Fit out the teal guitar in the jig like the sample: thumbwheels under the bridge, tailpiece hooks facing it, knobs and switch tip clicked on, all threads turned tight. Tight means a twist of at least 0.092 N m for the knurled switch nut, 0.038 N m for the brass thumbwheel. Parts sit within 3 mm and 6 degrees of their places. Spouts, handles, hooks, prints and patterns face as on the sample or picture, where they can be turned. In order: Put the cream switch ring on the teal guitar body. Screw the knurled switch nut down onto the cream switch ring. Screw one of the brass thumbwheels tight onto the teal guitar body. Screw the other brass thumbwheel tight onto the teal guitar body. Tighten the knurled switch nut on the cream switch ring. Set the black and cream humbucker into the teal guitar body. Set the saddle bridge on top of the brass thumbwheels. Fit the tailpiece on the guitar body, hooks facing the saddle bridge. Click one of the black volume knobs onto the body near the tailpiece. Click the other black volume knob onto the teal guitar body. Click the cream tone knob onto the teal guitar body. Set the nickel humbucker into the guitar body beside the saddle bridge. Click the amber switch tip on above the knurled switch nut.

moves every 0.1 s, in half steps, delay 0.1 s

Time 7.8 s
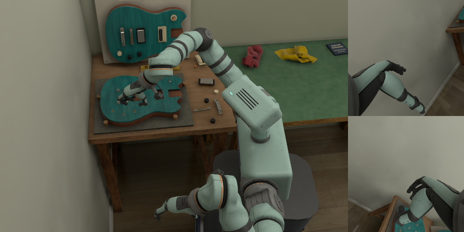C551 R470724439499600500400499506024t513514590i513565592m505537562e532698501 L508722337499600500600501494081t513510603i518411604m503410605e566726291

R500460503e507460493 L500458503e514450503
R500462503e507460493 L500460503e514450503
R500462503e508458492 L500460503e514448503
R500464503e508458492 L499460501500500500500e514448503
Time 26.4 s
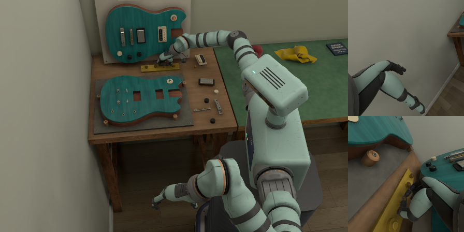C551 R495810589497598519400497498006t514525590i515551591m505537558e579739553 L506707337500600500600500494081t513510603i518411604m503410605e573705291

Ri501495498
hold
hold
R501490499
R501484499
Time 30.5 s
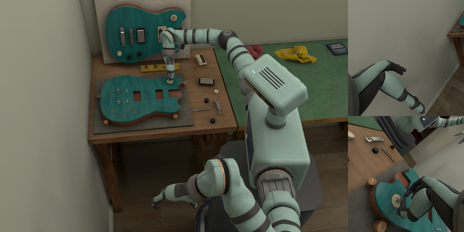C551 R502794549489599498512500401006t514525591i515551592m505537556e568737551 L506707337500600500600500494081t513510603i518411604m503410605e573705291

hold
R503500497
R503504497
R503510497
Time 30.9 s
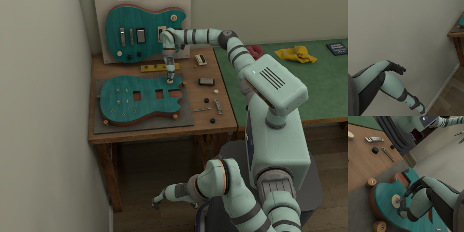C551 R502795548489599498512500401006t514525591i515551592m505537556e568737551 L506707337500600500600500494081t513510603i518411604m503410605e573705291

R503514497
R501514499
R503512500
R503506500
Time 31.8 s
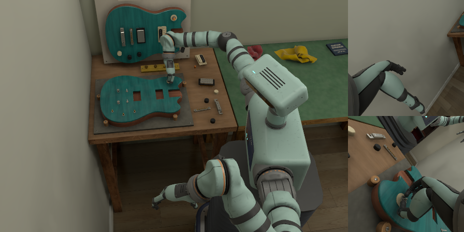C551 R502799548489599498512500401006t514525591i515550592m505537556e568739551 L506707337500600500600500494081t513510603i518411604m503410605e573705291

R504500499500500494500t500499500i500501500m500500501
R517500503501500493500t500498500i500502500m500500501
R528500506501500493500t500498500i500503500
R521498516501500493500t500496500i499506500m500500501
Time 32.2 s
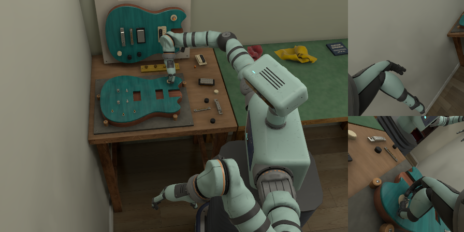C551 R504800549493600499512500401008t514523591i515551592m505537556e568739550 L506707337500600500600500494081t513510603i518411604m503410605e573705291

R503496523501500493500t500498500m500499503
R484498507501500493500m500500504
R472498486501500493500m500500505
R465496493t500501500
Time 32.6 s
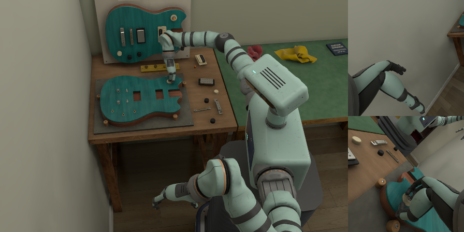C551 R504800551499600499512500401013t514521591i515557592m505537559e565740550 L507707337500600500600500494081t513510603i518411604m503410605e573705291

R465498501
R482498479
R503498455
R523496475
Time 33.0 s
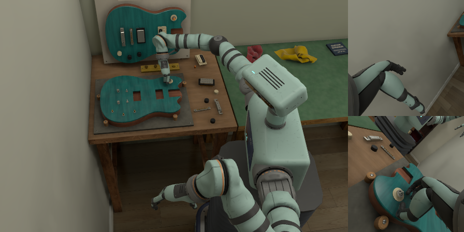C551 R498800547500600500512500401013t514522591i514557592m505537562e558742547 L506708337500600500600500494081t513510603i518411604m503410605e573705291

R535494504 L507496499
R541496504m500500501
R541496496t505501499
R524498516t505503498
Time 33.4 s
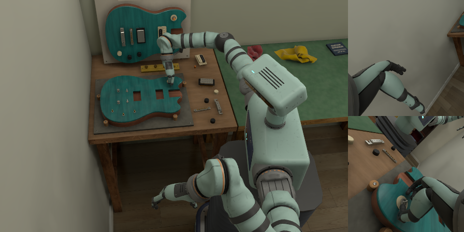C551 R504800547499600500512500401016t512519592i514557592m505537562e566739550 L506707338500600500600500494081t513510603i518411604m503410605e573705291

R503498540
R482496521t500501500
R470498493t499500500
R465498496
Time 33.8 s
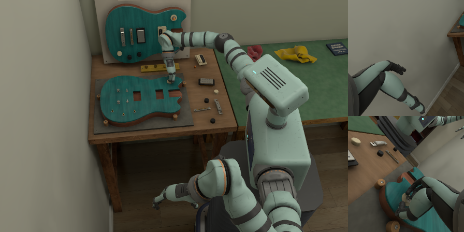C551 R504800550500600500512500401013t515522590i514558592m505537562e564740549 L507707337500600500600500494081t513510603i518411604m503410605e573705291

R467498504
R484498479
R504496453
R523496475
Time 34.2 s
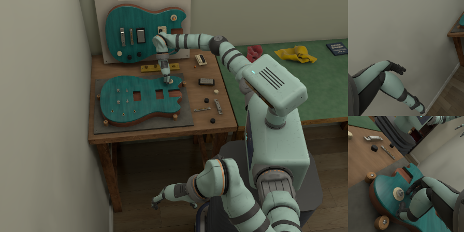C551 R498800547500600500512500401013t515522590i514557592m505537563e559742547 L506707337500600500600500494081t513510603i518411604m503410605e573705291

R534496503
R540496506
R541498496t506501500
R527500516
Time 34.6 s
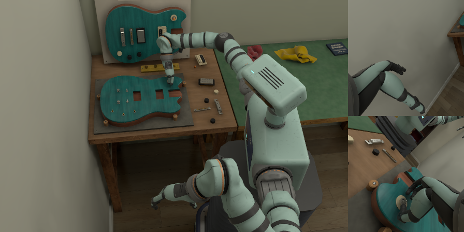C551 R504799547499600501512501401015t511519592i514557592m505537563e565739550 L506707338500600500600500494081t513510603i518411604m503410605e573705291

R504498538t504503498
R484496521t500501499
R470498493
R463498494
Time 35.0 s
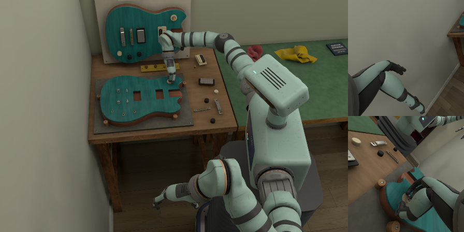C551 R504800551500600500512500401013t516522590i514558592m505537562e564740549 L507707337500600500600500494081t513510603i518411604m503410605e573705291

R466498503
R483498480
R504496453
R524496473
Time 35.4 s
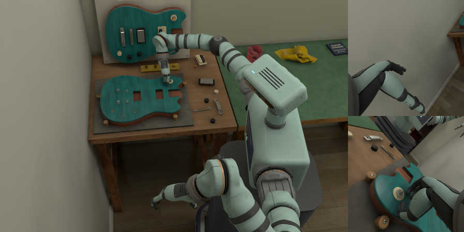C551 R498800547500600500512500401012t515522590i514557592m505537563e558742547 L506707337500600500600500494081t513510603i518411604m503410605e573705291

R534496503
R540496506
R542498497t506500500
R531500517t509502499
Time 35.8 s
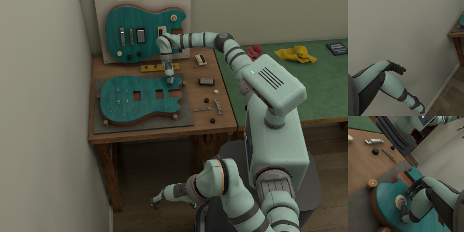C551 R503799547499600501512501401015t509519592i514557592m505537563e565740550 L506707337500600500600500494081t513510603i518411604m503410605e573705291

R509500537t507504499
R484496521t501501500
R467498493
R463498494t498500500
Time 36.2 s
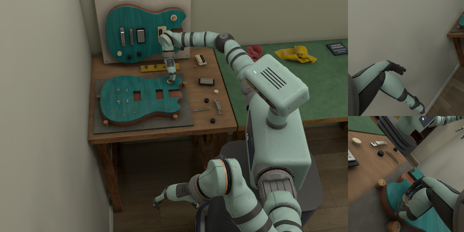C551 R504800551500600500512500401013t516522591i514558592m505537562e564740549 L507707337500600500600500494081t513510603i518411604m503410605e573705291

R466498503
R483498480
R504496453
R524494473
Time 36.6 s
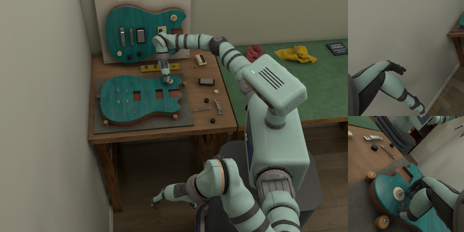C551 R498800547500600500512500401012t515522591i514557592m505537563e559742547 L506707337500600500600500494081t513510603i518411604m503410605e573705291

R534496503
R540498506
R542498497t506500500
R528500517t508502499
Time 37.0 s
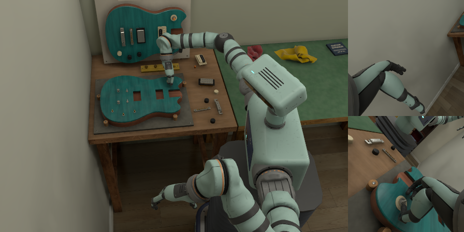C551 R503799547499600501512501401015t509519592i514557592m505537563e565740550 L506707337500600500600500494081t513510603i518411604m503410605e573705291

R507500538t506504498
R484496521t501501499
R470498493
R463500494t498500500
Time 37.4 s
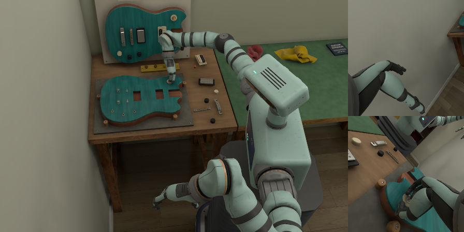C551 R504800551500600500512500401012t516522590i515557592m505537562e564740549 L507707337500600500600500494081t513510603i518411604m503410605e573705291

R460498500
R473498479
R499500456
R523496475
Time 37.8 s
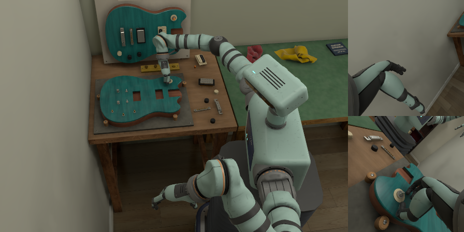C551 R498800547500600500512500401012t514522590i514557592m505537563e558742547 L506708337500600500600500494081t513510603i518411604m503410605e573705291

R537492503
R544494504t502500500
R544496501t506499500
R531498525
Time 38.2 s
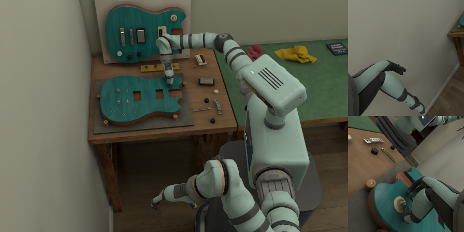C551 R503800545499600500513500401013t502521591i514557592m505537563e565740550 L506708337500600500600500494081t513510603i518411604m503410605e573705291

R517498548t516501499
R503496534t518498500
R486498506t514498500
R467502501t502499500
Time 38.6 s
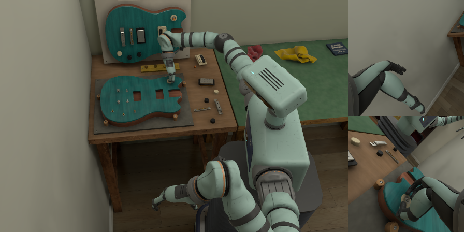C551 R504800550499600500512500401012t515522590i514557592m505537563e565740550 L507707337500600500600500494081t513510603i518411604m503410605e573705291

R462500504t498499501
R475500477
R499500453
R523494475t499500500
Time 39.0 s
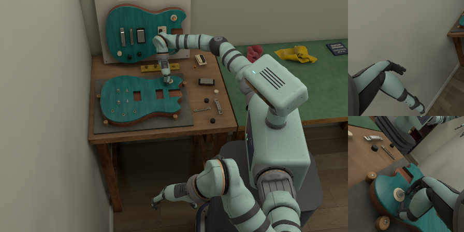C551 R498801547500600500512500401013t515522591i514557592m505537563e559743547 L506708337500600500600500494081t513510603i518411604m503410605e573705291

R537494506
R541496504
R542498500t506499500
R533498524t509500500
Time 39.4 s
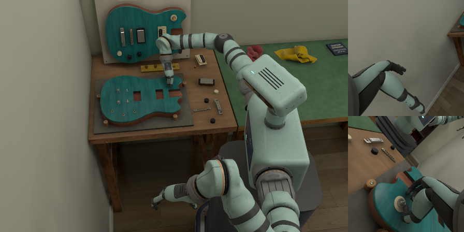C551 R502800545499600500513500401013t502521590i514557592m505537563e565740550 L506708337500600500600500494081t513510603i518411604m503410605e573705291

R517498548t515501500
R501498535t518499500
R489498503t512499500m500499500
R483500492t502499500
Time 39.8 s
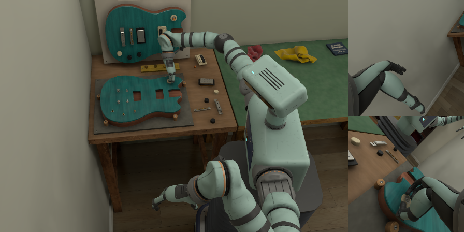C551 R504800550499600500512500401012t515523590i514557592m505537562e565740550 L507707337500600500600500494081t513510603i518411604m503410605e573705291

Rt498499501
hold
hold
R504496499t499500500
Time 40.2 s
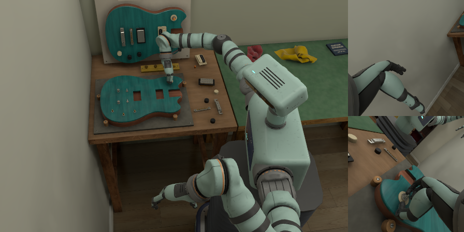C551 R501800550500600500512500401012t515522591i514557592m505536562e562741549 L506707337500600500600500494081t513510603i518411604m503410605e573705291

hold
R506498500
hold
hold
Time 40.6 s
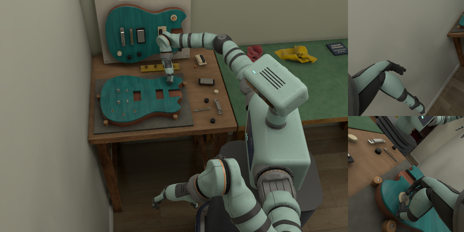C551 R502800550500600500512500401012t514522591i514557592m505536562e563741549 L507707337500600500600500494081t513510603i518411604m503410605e573705291

R501496499
hold
hold
R487498507
R473498507
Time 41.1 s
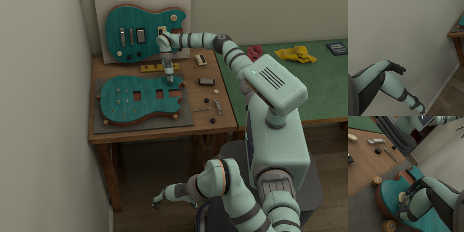C551 R502800550500600500512500401012t514522591i514557592m505536562e563741549 L506707337500600500600500494081t513510603i518411604m503410605e573705291

R483498480
R503498455
R521496473
R534494503
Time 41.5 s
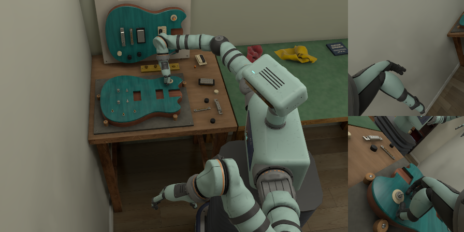C551 R499800546500600500512500401012t514522591i514557592m505536562e561742548 L506707337500600500600500494081t513510603i518411604m503410605e573705291

R541496504t502500500
R544498501t507499500
R533498524t513500500
R518500547t518501499
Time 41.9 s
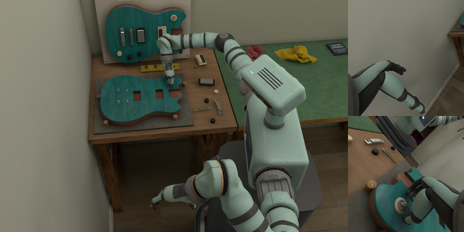C551 R503800545499600500513500401013t500521591i514557592m505536562e567739550 L505708337501600500600500494081t513510603i518411604m503410605e573705291

R503498534t522499500
R487498507t513499499
R467502501t501500500
R460502503t496499501
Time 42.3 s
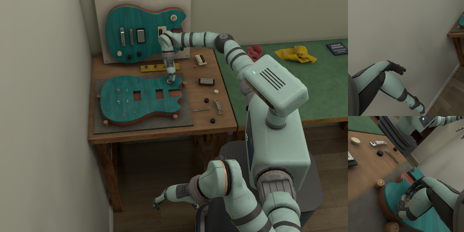C551 R504800550499600500512500401012t519522590i514557592m505536562e564741549 L508707337500600500600500494081t513510603i518411604m503410605e573705291

R475500477
R497500455
R523496475
R537494506t499500500
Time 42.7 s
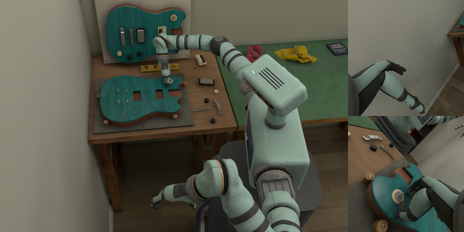C551 R498801546500600500512500401013t515522591i514557592m505536562e561742548 L505708337500600500600500494081t513510603i518411604m503410605e573705291

R542496506
R544498501t507500500
R533498524t512500500
R518500549t517501500
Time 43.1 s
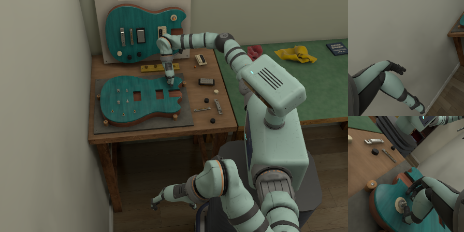C551 R503800545499600500513500401013t500521590i514557592m505536562e567740550 L505708337500600500600500494081t513510603i518411604m503410605e573705291

R504498535t520499500
R489498509t516498500
R469502503t502499500
R460500503t497499500
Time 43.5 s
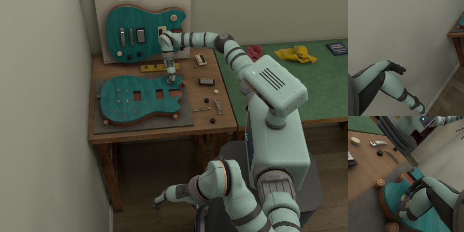C551 R504800550499600500512500401012t518523590i514557592m505536562e564741549 L508707337500600500600500494081t513510603i518411604m503410605e573705291

R475500477
R497500455
R520496475
R537494506
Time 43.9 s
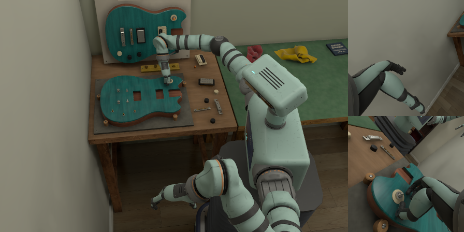C551 R498801546500600500512500401012t515522590i514557592m505536562e561742548 L505708337501600500600499494081t513510603i518411604m503410605e573705291

R544496504
R545496500t507499501
R533498524t510500501
R518500549t516501500
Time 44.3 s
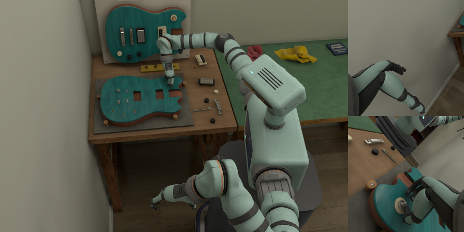C551 R503800545499600500513500401013t500521590i514557592m505536562e567740550 L505708337500600500600500494081t513510603i518411604m503410605e573705291

R503500534t519500500
R484498507t515498500
R467502501t503499500
R460500503t498499501
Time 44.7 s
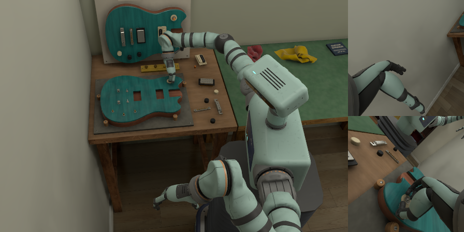C551 R504800550499600500512500401012t516523590i514557592m505536562e564741549 L508707337500600500600500494081t513510603i518411604m503410605e573705291

R475500477t496500500
R499500453
R523494475t499500500
R537494506
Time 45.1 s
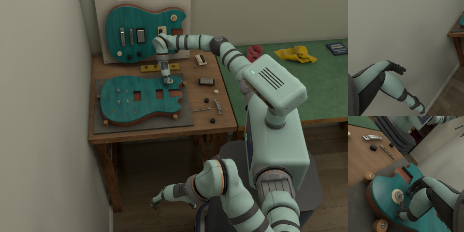C551 R498801546500600500512500401012t515522590i514557592m505536562e561743548 L505708337500600500600500494081t513510603i518411604m503410605e573705291

R542496506
R544498499t507499501
R531500511t510500500
R517500525t516501500
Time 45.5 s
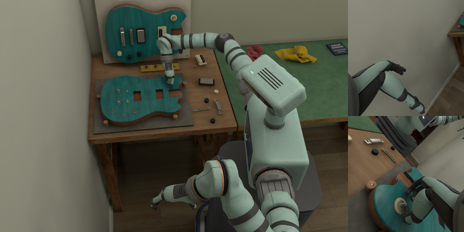C551 R503800545499600500513501401013t500521590i514557592m505536562e567740550 L505708337500600500600500494081t513510603i518411604m503410605e573705291

R503500523t519500500
R494500514t520499500
R497500508t521498499
Rt519498499
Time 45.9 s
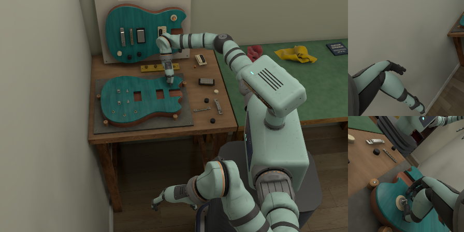C551 R502800547499600500513500401009t505525589i514557592m505536562e564741549 L506708336500600500600500494081t513510603i518411604m503410605e573705291

Rt519497499
Rt519497499
Rt512497501i500497500
R517496511t506498502i501495500
